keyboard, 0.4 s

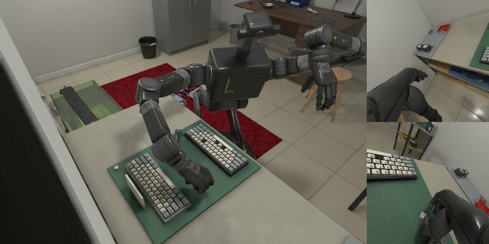R 42 720 479, 0 100 1, 97 0 -24, 9, tips 17 30 106, 18 64 108, 7 44 74, -10 40 66, -21 39 60. L 481 511 724, 0 100 0, -13 0 99, 96, tips 15 12 123, 21 -106 124, 4 -106 125, -13 -107 122, -28 -104 102. Base. Camera 754, -1 65 76, 100 2 0

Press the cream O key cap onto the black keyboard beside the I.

R> a2 s1 e1
